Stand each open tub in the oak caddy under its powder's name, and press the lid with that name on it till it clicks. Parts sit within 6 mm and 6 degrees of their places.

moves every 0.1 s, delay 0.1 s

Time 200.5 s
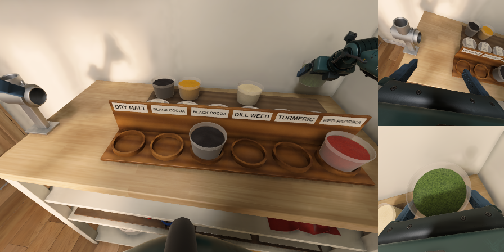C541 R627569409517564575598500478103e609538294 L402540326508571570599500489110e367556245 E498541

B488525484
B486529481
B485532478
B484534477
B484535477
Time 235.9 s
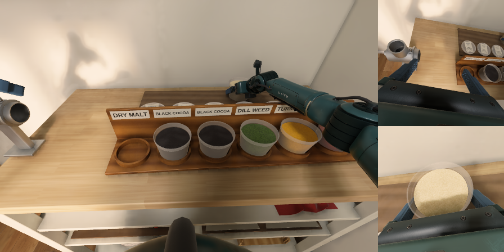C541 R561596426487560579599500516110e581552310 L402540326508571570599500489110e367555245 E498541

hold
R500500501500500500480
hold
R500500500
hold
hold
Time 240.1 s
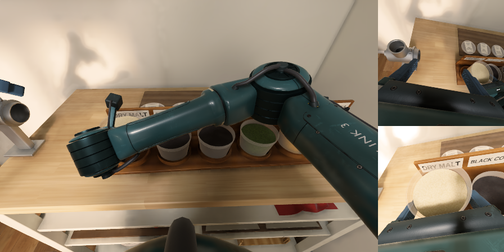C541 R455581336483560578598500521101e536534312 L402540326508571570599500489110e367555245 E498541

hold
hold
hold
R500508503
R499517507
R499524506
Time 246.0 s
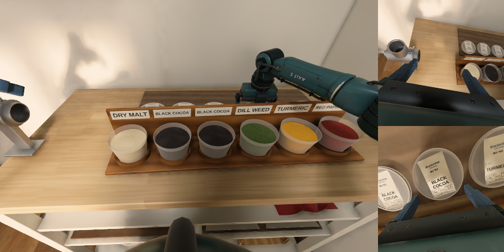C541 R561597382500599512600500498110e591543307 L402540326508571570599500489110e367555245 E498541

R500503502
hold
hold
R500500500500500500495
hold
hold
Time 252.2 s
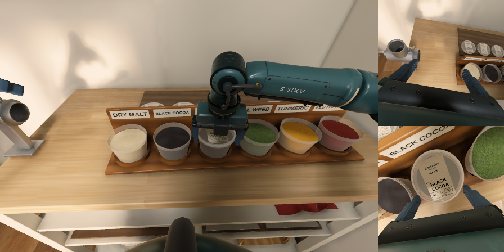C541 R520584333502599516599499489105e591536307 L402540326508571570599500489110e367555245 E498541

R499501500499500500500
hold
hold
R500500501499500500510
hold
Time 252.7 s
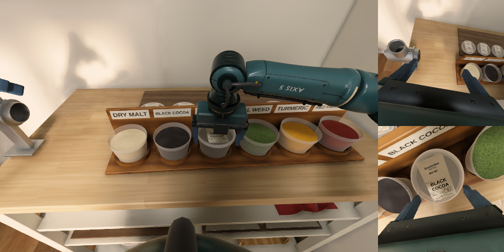C541 R520584333502599514599499489105e591536307 L402540326508571570599500489110e367555245 E498541

R500500500
R500499497
R500497495
R500495497
R500493500501500500460
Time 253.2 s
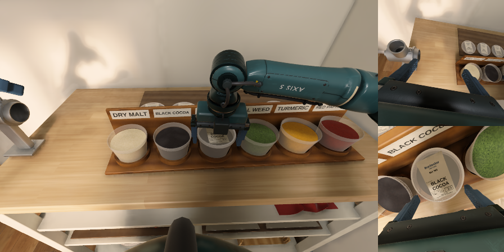C541 R520584332502599513599499489110e591536307 L402540326508571570599500489110e367555245 E498541

R500491506504500500460
R501489512508500499460
R501490513511500499460
R501492512512500499460
R501495512512500499460
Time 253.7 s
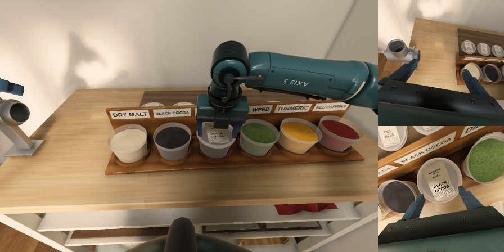C541 R520579336503597524599499489079e591533307 L402540326508571570599500489110e367555245 E498541

R501497511512500499460
R501500511513500499460
R501502510513499499466
R501504508512500499500
R501506505510500499500
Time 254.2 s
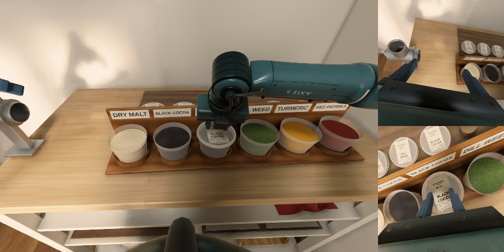C541 R520578342505589546599500490034e592532306 L402540326508571570599500489110e367555245 E498541

R500507503508500499500
R500508502506500500500
R500511501
R500513500
R500514500
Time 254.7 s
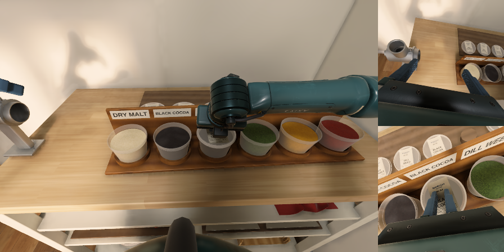C541 R521582344506582557599500489018e592535306 L402540326508571570599500489110e367555245 E498541

R500517500
R500517500
hold
hold
R500507500e500497500
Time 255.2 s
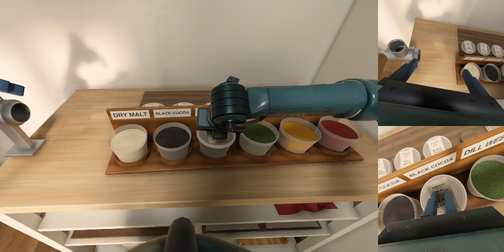C541 R521582344506580560599501489018e592536307 L402540327508570571599500489110e367555246 E498541

R500496500496500500540
R500479499498500500540
R500463498500500500540
R500464497500500500540
R500474498499500500540
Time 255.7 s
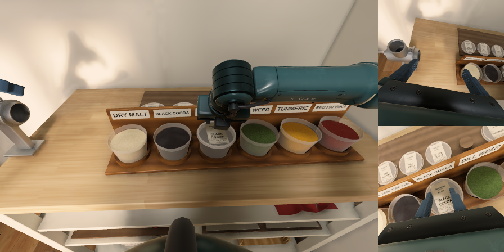C541 R521572343506581558599500489046e592530306 L402540326508571570599500489110e367555245 E498541

R499486499499500500540
R500495500500500500540
R500500500500500500540
R500500500500500500536
hold
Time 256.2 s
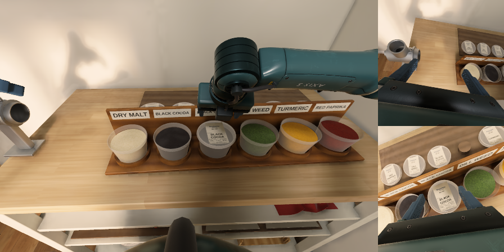C541 R521567342506582557599500489087e592527305 L402540326508571570599500489110e367555245 E498541

hold
hold
hold
B500500501
B500496507
B499488517
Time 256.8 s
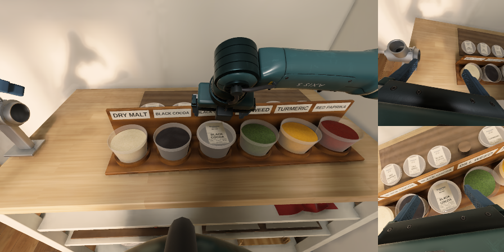C541 R521567342506582557599500489110e592527306 L402540326508571570599500489110e367555245 E498541

B499479528
B499473537
B499471540
B499473538
B499478532
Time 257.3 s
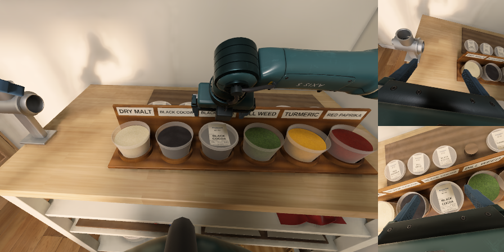C541 R521567342506582557599500489110e592527306 L402540326508571570599500489110e367556245 E498541

B499485521
B500493509
hold
hold
hold
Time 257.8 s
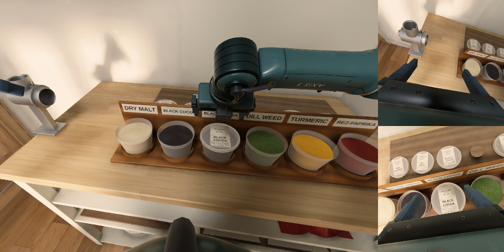C541 R521567342506582557599500489110e592527306 L402540326508571570599500489110e367556245 E498541

hold
hold
hold
R510498503498501500500
R521496506496502501500
R533495511494502502500
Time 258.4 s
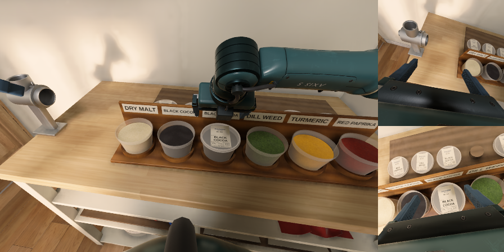C541 R522567343506583556599500489110e593527305 L402540326508571570599500489110e367555245 E498541

R542495513492503501500
R547497514492504501500
R549499515491504502500
R549500515491504502500
R549501515491504502500
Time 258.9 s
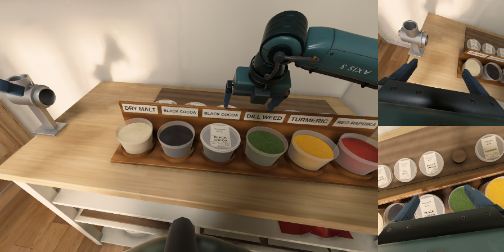C541 R545564350506590543599501483110e608529295 L402540326508571570599500489110e367556245 E498541

R548502514491504502500
R548501514491504501500e511500488
R548501515492504501500e508499491
R547503515492504502500e506500493
R547509514492504502500
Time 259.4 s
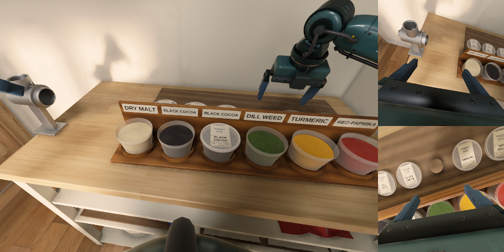C541 R571565358505596527597502476110e615531287 L402540326508571570599500489110e367555245 E498541

R546514514492504501500
R542522513492503501500
R538528511493503501500
R531536508494503501500
R522541505496502500500
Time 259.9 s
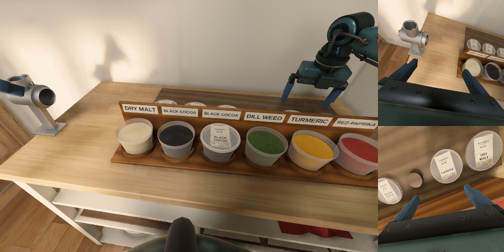C541 R596575364503599512595501469110e615534288 L402540326508571570599500489110e367556245 E498541

R511539501
R503531498
R500518498
R499507499500500500500
hold
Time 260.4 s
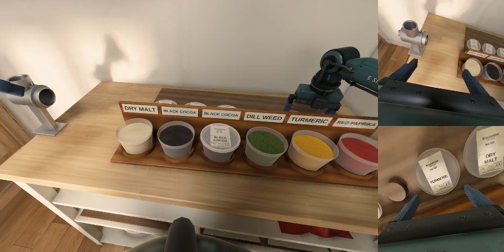C541 R602592365503600508595500468110e616540288 L402540326508571570599500489110e367556245 E498541

hold
R500500500
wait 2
R500507500
R500514501
R501515503500499500500
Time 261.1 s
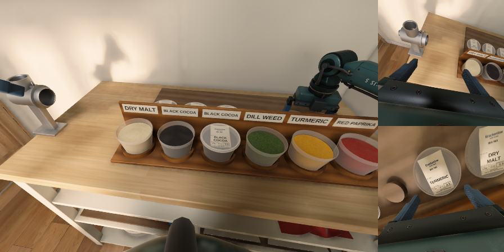C541 R601595365503600508595500468110e616541288 L402540326508571570599500489110e367556245 E498541

R502512506
R501508505
hold
hold
R500499500500500500495
hold
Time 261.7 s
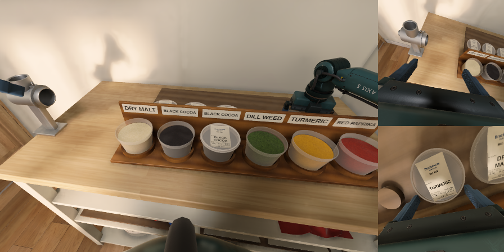C541 R602599367503600508595500468110e614543289 L402540326508571570599500489110e367556245 E498541

hold
R500500500
hold
hold
R500500500500500500490
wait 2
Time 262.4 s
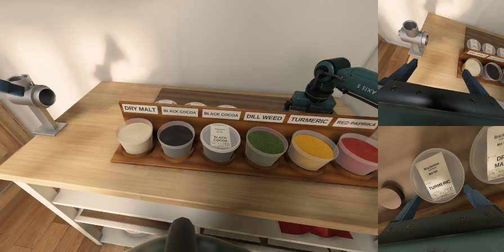C541 R602599367503600508595500468105e614543289 L402540326508571570599500489110e367556245 E498541

hold
R500495500
R500485500
R500472501
R501461501
R500453500501500500500
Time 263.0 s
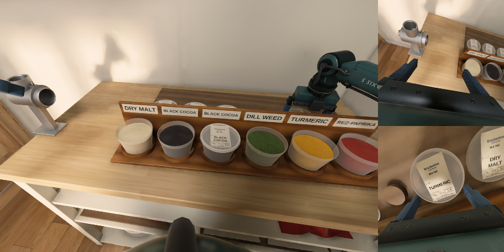C541 R602593367502600508595500468105e614541289 L402540326508571570599500489110e367556245 E498541

R499450497502500499500
R496456488503500498500
R492464476506500498500
R489476466509499498500e525495466
R487487459511499497500e526498460
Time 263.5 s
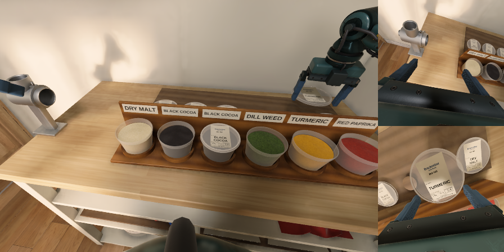C541 R600569362505599514595500469105e618533284 L402540326508571570599500489110e367556245 E498541

R485496456511499497500
R484499455511499497500
R484500455511499497500
R484501455511499497500
R485507456510499497500
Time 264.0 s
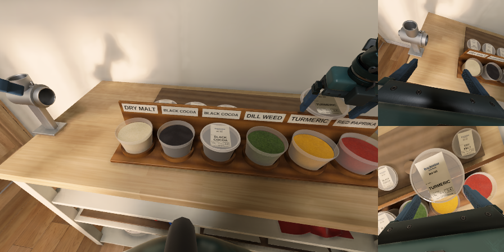C541 R592564338511593536595500470105e630534262 L402540326508571570599500489110e367555245 E498541

R486515459510499498500
R489521470508499498500
R494526485504499499500
R498523497501499500500
R500512501
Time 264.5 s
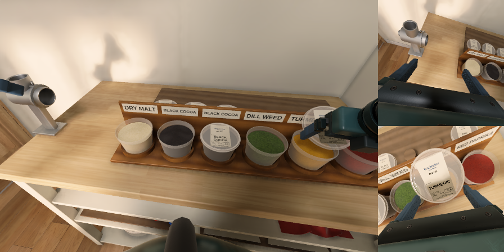C541 R586573321515585550596500472105e634538246 L402540326508571570599500489110e367555245 E498541

hold
R500501500
hold
hold
hold
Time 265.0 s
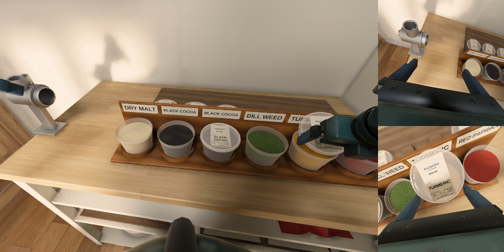C541 R586576321515585550596500472105e634538245 L402540326508571570599500489110e367555245 E498541

hold
R500502500497500501500
R501504500493500502500
R501506500491500502500
R501507500490500502500
R501507500489500503500
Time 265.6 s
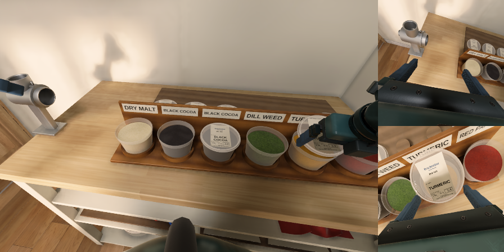C541 R586578321512590541596500472105e634538247 L402540326508571570599500489110e367555245 E498541

R501507500489500503500
R500507499490500502500
R500505499492500502500
R500504499493500502500
R500504500494500502500
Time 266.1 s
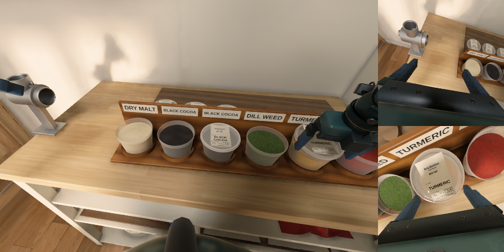C541 R586581321507597524596500472105e633538253 L402540326508571570599500489110e367555245 E498541

R500506500
R500507500
R500505501
R501502503
R501502504
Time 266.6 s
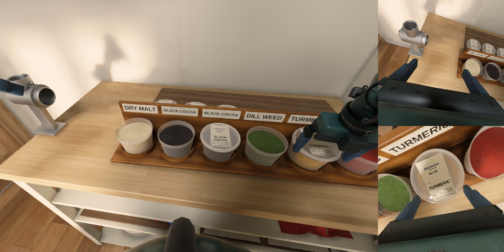C541 R586584321506598520596500473105e632538254 L402540326508571570599500489110e367555245 E498541

R501501504
R501501502496500501500
R500501500492500502500
R500501500493500502500
R500500500496500501500
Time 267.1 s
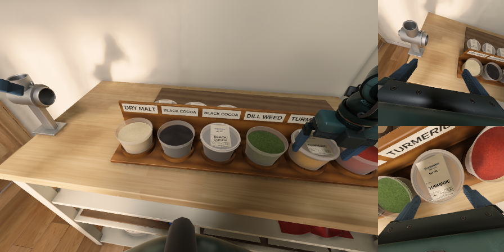C541 R587584322504599513596500472105e632538257 L402540326508571570599500489110e367555245 E498541

hold
hold
R500501500499500500510
hold
R500500500
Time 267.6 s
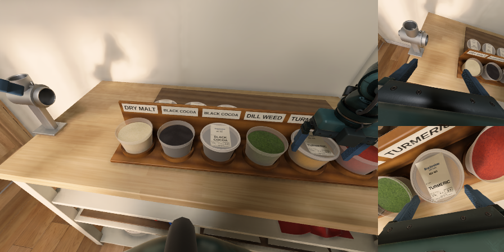C541 R587585322503599510596500472110e631538258 L402540326508571570599500489110e367555245 E498541

R499498498
R499496496
R499495496
R500493500501500500460
R502491506504500499460
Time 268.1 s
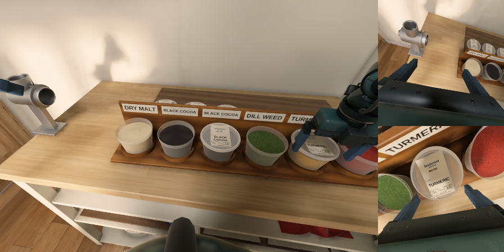C541 R586583321503599510596499473109e631538258 L402540326508571570599500489110e367555245 E498541

R503489511508501498460
R503489513511500497460
R503492512512500497460
R503495511513500497460
R503498511513500496460
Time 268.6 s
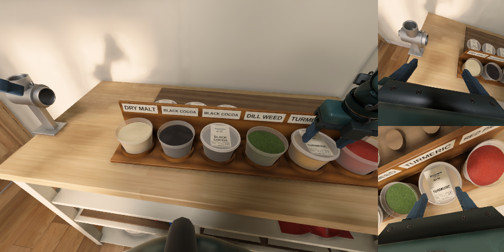C541 R588578326508596527596500472064e632538256 L402540326508571570599500489110e367555245 E498541

R503500511513500496460
R502502510513500497467
R502504507512500497500
R502506505511500497500
R501507504509500498500
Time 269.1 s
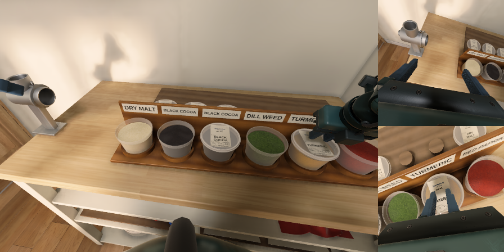C541 R589579331515586549596500472019e633539252 L402540326508571570599500489110e367555245 E498541

R500508502506500499500
R500511501
R500513500
R500513499
R500517500
